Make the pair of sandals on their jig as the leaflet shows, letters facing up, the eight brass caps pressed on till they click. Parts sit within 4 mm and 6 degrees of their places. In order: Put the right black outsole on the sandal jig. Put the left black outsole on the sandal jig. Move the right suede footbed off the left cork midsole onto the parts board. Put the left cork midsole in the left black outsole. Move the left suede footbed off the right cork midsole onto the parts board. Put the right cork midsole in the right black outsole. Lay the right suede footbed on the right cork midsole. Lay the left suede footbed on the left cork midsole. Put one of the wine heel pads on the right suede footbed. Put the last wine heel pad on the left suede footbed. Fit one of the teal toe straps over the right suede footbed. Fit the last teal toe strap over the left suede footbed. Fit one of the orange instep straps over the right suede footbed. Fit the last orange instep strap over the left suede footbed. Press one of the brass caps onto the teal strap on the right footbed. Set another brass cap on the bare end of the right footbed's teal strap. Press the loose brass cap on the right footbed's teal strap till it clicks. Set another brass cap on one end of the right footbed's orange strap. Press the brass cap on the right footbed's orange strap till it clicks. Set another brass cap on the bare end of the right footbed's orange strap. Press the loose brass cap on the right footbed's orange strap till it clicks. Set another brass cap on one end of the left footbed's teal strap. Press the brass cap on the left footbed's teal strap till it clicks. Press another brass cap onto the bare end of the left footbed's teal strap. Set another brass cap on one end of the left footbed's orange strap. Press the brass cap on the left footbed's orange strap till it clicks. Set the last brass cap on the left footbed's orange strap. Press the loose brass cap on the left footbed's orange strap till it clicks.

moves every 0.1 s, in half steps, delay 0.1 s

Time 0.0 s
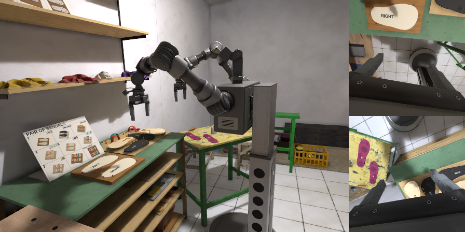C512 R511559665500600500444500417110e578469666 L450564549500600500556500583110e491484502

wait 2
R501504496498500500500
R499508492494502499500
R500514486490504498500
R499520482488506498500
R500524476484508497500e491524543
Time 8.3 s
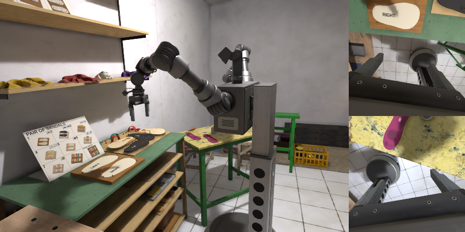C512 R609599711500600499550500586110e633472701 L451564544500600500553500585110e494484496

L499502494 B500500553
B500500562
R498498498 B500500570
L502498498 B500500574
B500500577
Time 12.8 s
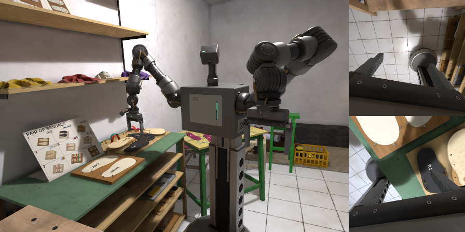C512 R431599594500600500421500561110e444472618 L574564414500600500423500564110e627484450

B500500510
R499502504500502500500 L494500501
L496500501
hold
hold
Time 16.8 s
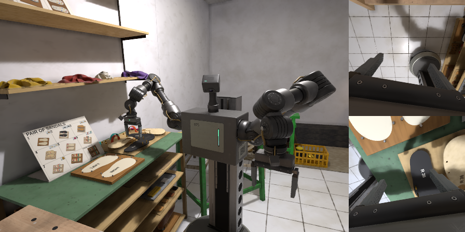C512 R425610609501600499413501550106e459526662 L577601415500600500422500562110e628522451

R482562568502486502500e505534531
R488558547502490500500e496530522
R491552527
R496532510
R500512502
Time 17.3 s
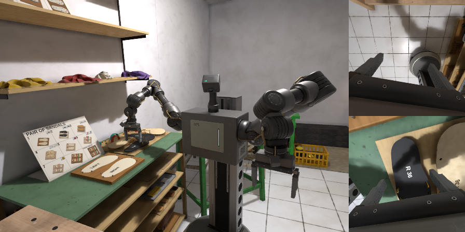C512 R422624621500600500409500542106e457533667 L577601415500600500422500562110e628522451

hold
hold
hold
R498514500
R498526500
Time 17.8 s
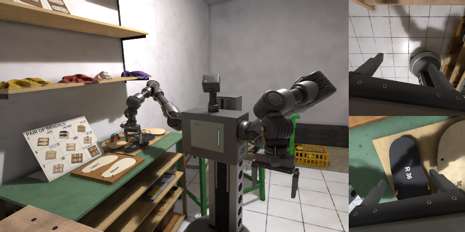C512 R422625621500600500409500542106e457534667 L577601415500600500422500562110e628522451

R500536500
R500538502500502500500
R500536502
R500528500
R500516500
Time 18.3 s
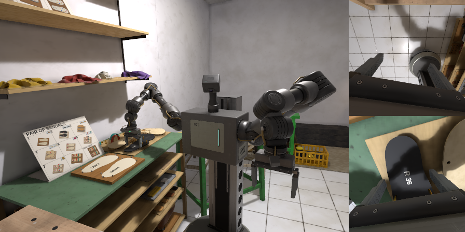C512 R421633621500600500410500543106e453539668 L577601415500600500422500562110e628522451

hold
hold
R500500500500500500460
R500500500500500500460
R500500500500500500460
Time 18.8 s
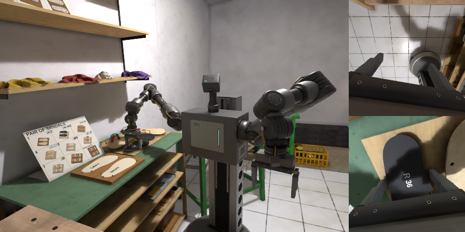C512 R421635621500600500410500543096e452539668 L577601415500600500422500562110e628522451

R500500500500500500460
R500500500500500500490
R500500500500500500490
R500500500500500500490
R500500500500500500460
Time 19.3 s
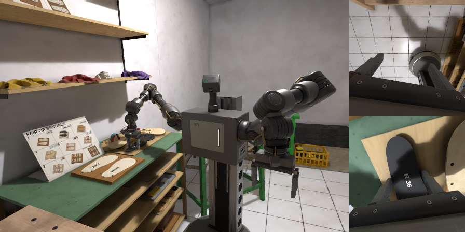C512 R421634621500600500410500543061e452539668 L577601415500600500422500562110e628522451

R500500500500500500490
R500500500500500500490
R500500500500500500490
R500500500500500500490
R502500500500500500490
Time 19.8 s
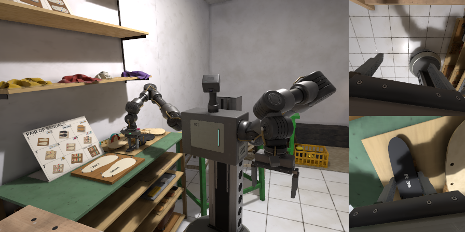C512 R421634621500600500410500543048e452539668 L577601415500600500422500562110e628522451

R502500500500500500490
R500500500500500500490
R500500500500500500490
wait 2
R500492500
R500482500
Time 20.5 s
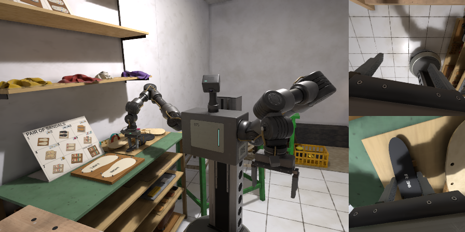C512 R421634621500600500410500543048e453539668 L577601415500600500422500562110e628522451

R500468500
R502462500500500500500
R502470500
hold
hold
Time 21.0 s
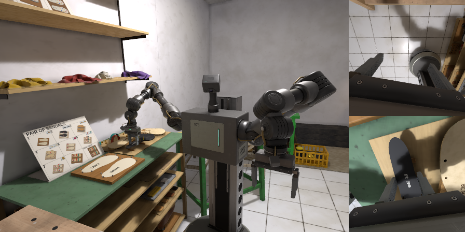C512 R422628621500600500410500543048e456536667 L577601415500600500422500562110e628522451

hold
hold
R499470496
R498444487
R495434457
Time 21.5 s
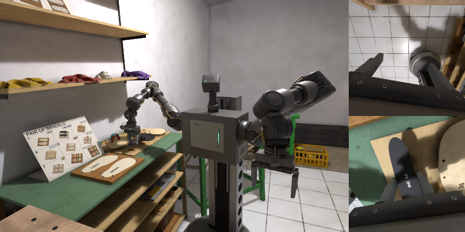C512 R421621619500600500410500543048e458533666 L577601415500600500422500562110e628522451

R491446421
R484468392
R481488377
R481500373e426478402
R482500371e436472391
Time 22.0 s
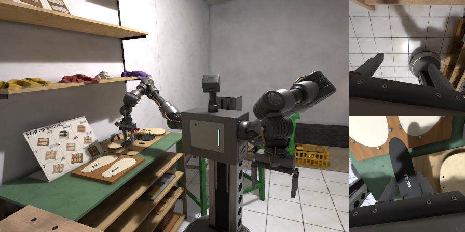C512 R418616595500600501410500543048e444526648 L577601415500600500422500562110e628522451

R484498371e447470385
R482498369e456472379
R482498369
R480500369e461494384
R482506369e452518390
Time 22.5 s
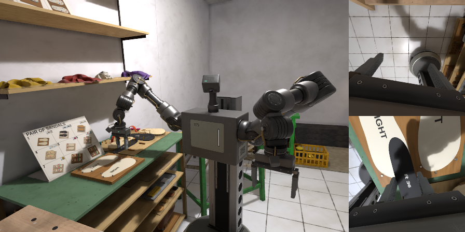C512 R414616564500600501410500543048e433520619 L577601415500600500422500562110e628522451

R481516373e447536395
R483532387e452544402
R484548406e458550416
R489554433e467546435
R491550458498502502500e477536457
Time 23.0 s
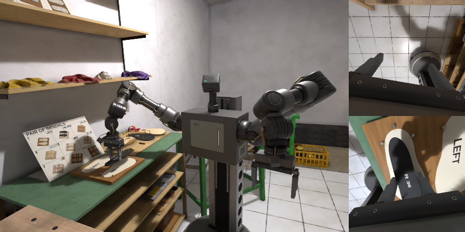C512 R410626537500600500410500543048e422531595 L577601415500600500422500562110e628522451

R495532483e489518480
hold
hold
hold
R500498500
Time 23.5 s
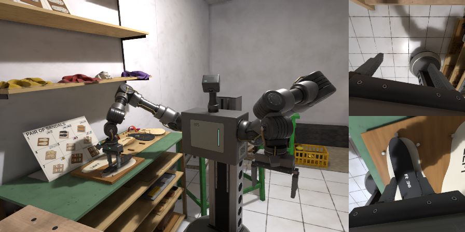C512 R410629536500600499410500544048e421533593 L577601415500600500422500562110e628522451

hold
R500500500
R502510500500498500500
R504520501
R502526500500498498500
R500526500500498500540
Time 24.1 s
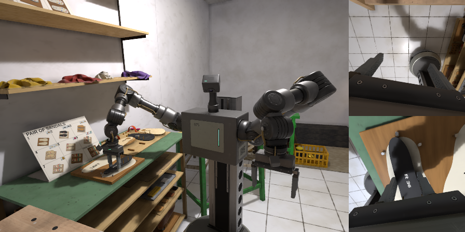C512 R410633536500600499409500542048e420535592 L577601415500600500422500562110e628522451

R500516500500500500540
R502504500500500500540
R502502500500500498540
R500502500500500500540
R498502502500500500530
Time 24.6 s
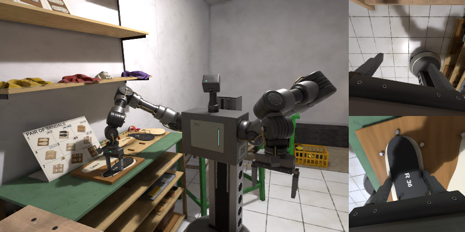C512 R410634535500600499409500542091e419536591 L577601415500600500422500562110e628522451

hold
hold
R500498500
R500486500
R500468500
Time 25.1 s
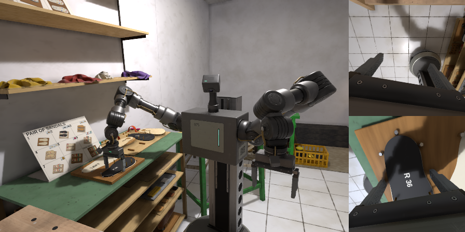C512 R410633536500600499409500542106e419535592 L577601415500600500422500562110e628522451

R502448500
R502438500
R500454500
R500480500
hold
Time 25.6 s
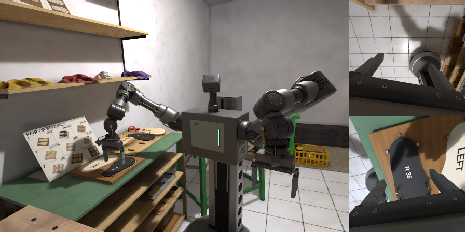C512 R410623536500600499409500542106e423530594 L577601415500600500422500562110e628522451

hold
hold
R501494529502526500500
R502490557502552500500
R503486586502576500500e493512586
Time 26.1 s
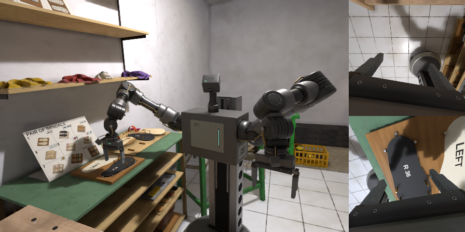C512 R410622540500600500417500556106e423530599 L577601414500600500422500562110e628522451

R505486600502588498500
R504488606502594500500
R504490606504594501500e520500595
R504490606504594501500e534486587
R506490607504594501500e543478582
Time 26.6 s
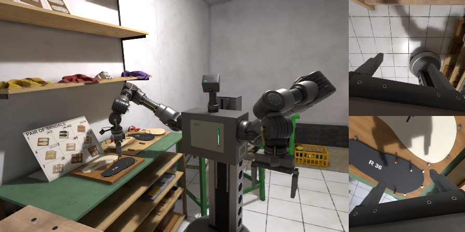C512 R411619568500600502488498599106e425532623 L577601415500600500422500562110e628522451

R506492609506594501500e547478579
R503494610506596501500e548486577
R503494610506596503500e552486574
R504494608506596503500e557482569
R506494609506596503500e560482563
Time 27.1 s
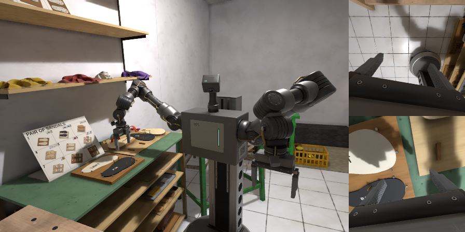C512 R412618592501600505557496582106e437528642 L577601415500600500422500562110e628522451

R506494609506596503500e558494565
R504494608505594505500e560486551
R504496608507594505500e564482543
R503496610507596505500e560488543
R506496609507596505500e553502544
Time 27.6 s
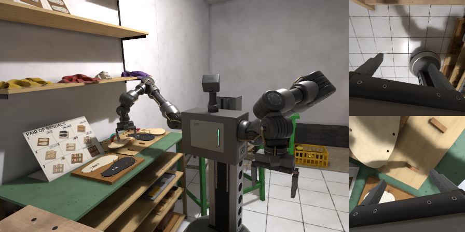C512 R413617619502600507599497514106e452526656 L577601415500600500422500562110e628522451

R504496606507594505500e549504543
R504498608507594505500e548504537
R504498608507594507500
R506498607507594507500
R506496607507594507500
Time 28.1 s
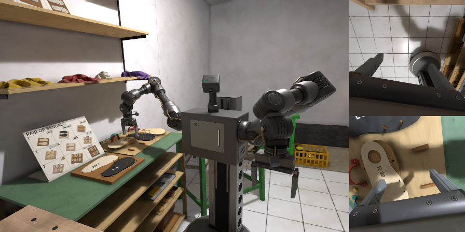C512 R414616645504599510578503438106e464527666 L577601415500600500422500562110e628522451

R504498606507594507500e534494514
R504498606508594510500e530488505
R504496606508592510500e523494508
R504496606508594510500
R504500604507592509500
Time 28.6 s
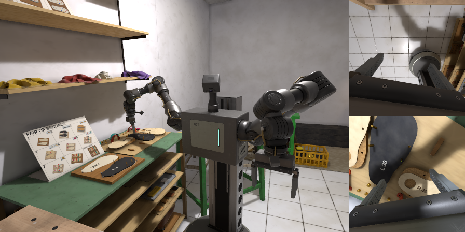C512 R415615671505599511509511401106e470527669 L577601415500600500422500562110e628522451

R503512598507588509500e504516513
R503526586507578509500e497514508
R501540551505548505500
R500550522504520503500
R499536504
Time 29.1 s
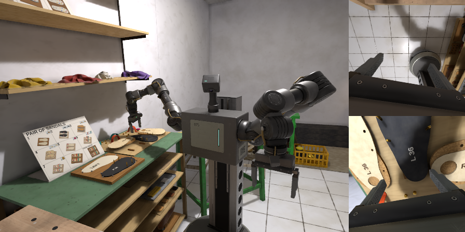C512 R416623688506599512457514411106e470532673 L577601415500600500422500562110e628522451

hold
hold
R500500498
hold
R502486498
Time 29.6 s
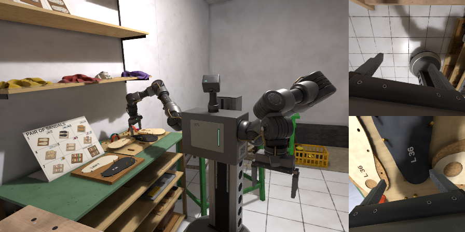C512 R416625688506599513457514411106e470534673 L577601415500600500422500562110e628522451

R505458493
R518452477500496500500
R536474454496492501500
R539512450496490501500
R526540466
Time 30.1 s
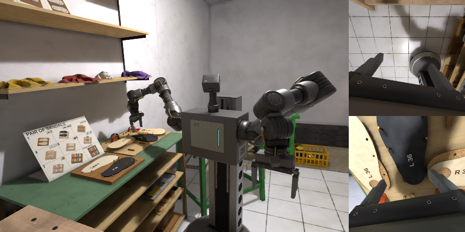C512 R421619681505599512461512409106e477530673 L577601414500600500422500562110e628522451

R511546486
R501528496
hold
hold
hold
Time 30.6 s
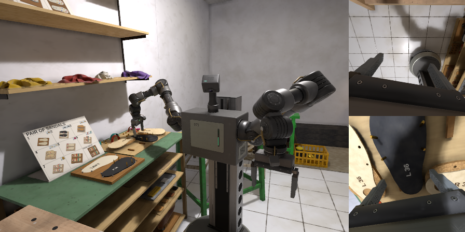C512 R423625679505599511462512408106e477532675 L577601415500600500422500562110e628522451

R502514500
R502528502500500498500
R501538504
R503538505
R504534503
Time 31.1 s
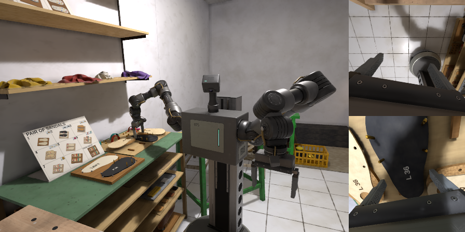C512 R423631680506599511462512408106e475536677 L577601415500600500422500562110e628522451

R502530502
R502528502500500498460
R502526502503500494460
R502524502505500493460
R501522506507500493460
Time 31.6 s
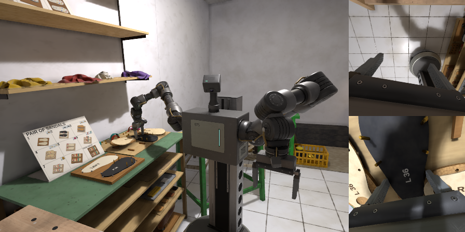C512 R423632679503600508461509408076e477538678 L578602414500600500422500562110e628522451

R501520506507500493460
R501518504505500493460
R503518507505500493460
R501516506505500495467
hold
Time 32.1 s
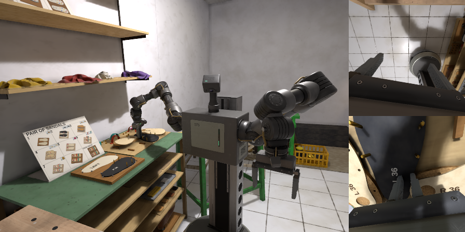C512 R423633680504599510461511409004e476538678 L578601414500600500422500562110e628522451

hold
hold
hold
R501508504
R501500504
R501486504
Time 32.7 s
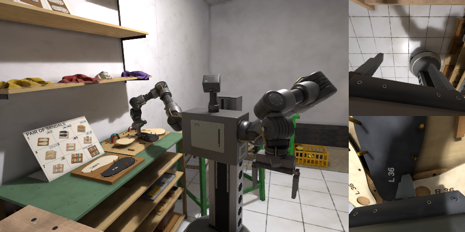C512 R423633680505599511461512409000e475537678 L578601414500600500422500562110e628522451

R501472504500500498500
R502472502
hold
hold
hold
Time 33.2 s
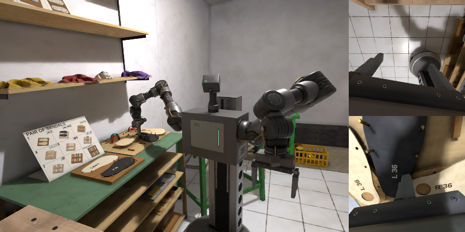C512 R424629680506599511461513409000e476535676 L577601415500600500422500562110e628522451

hold
hold
R500500498500500500540
R500500498500500500540
R500500500500500500540
